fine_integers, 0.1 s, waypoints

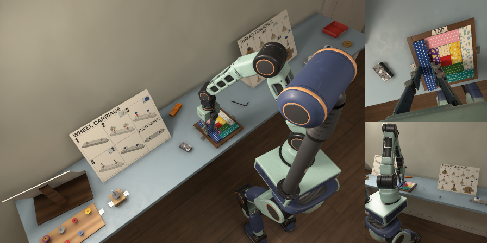R 396 230 56, 0 0 -100, 18 -98 0, 31. Base. Camera -335 613 1217, 58 -19 -79, -44 -89 -10
39605,23035,5560,-31259,-2797,37,3057,0,0,0

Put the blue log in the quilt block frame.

39983,22934,5077,-31264,-2933,657,2469,-10,-2,0
